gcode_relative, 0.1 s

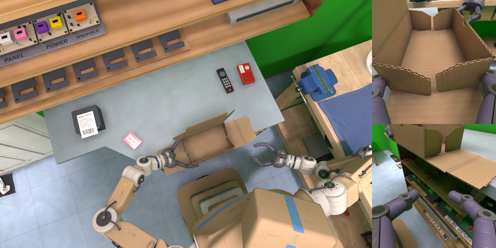R 266 -212 873, 61 73 -31, 77 -64 -1, 44, tips 0 -31 146, 0 30 147. L 383 82 903, 0 -93 -37, -100 0 0, 126, tips 0 73 145, 0 -73 145. Base. Camera 239 174 2087, 23 -10 -97, -37 -93 1

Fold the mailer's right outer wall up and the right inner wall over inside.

T1 G91 G1 X0.6 Y0.1 Z-3.9 A0.0 B0.0 C0.0 S44.4
T2 G91 G1 X0.0 Y0.0 Z0.0 A0.0 B0.0 C0.0 S114.8
